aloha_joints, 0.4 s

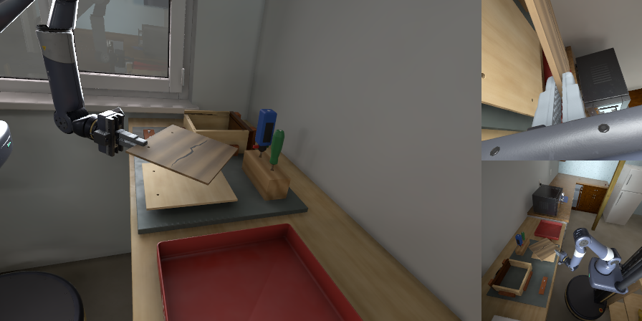R joints -15 60 117 53 -83 89, 516 -57 133, 79 -60 -10, 6 -8 99, 6. Torso joints 591. Base. Camera 501 -755 454, 36 82 -44, 93 -34 14
[-0.266, 1.052, 2.039, 0.918, -1.443, 1.556, 0.05, 0.591, 0.000, 0.000, 0.000]

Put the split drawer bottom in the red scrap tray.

[-0.035, 1.035, 1.812, 1.085, -1.268, 1.338, 0.00, 0.591, 0.000, 0.000, 0.000]
